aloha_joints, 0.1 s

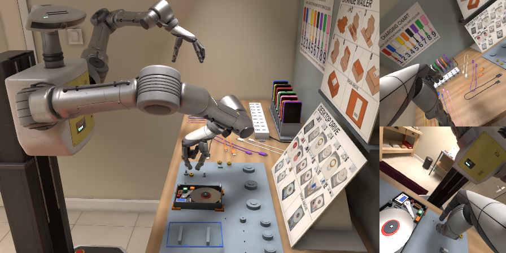R joints 99 38 -114 79 -35 86 42, 511 -74 80, -5 0 -100, -100 5 5, 1, tips 17 38 133, 17 62 135, 7 47 79, -11 43 70. L joints 61 119 -36 137 100 -65 47, 451 419 336, 0 0 -100, -100 0 0, 104, tips 9 10 133, 25 -112 135, 6 -113 135, -11 -113 131. Torso joints 643. Base. Camera 604 -1133 662, -9 92 -38, 100 9 -2
[1.068, 2.085, -0.627, 2.389, 1.742, -1.133, 0.826, 1.00, 0.009, 0.010, 0.133, 0.025, -0.112, 0.135, 0.006, -0.113, 0.135, -0.011, -0.113, 0.131, 1.725, 0.661, -1.984, 1.379, -0.603, 1.496, 0.740, 0.01, 0.017, 0.038, 0.133, 0.017, 0.062, 0.135, 0.007, 0.047, 0.079, -0.011, 0.043, 0.070, 0.643, 0.000, 0.000, 0.000]

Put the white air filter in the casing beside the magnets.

[1.068, 2.085, -0.627, 2.391, 1.743, -1.132, 0.828, 1.00, 0.009, 0.010, 0.133, 0.025, -0.112, 0.135, 0.006, -0.113, 0.135, -0.011, -0.113, 0.131, 1.708, 0.500, -1.971, 1.183, -0.574, 1.549, 0.719, 0.04, 0.016, 0.035, 0.135, 0.017, 0.067, 0.136, 0.007, 0.047, 0.081, -0.011, 0.043, 0.072, 0.643, 0.000, 0.000, 0.000]
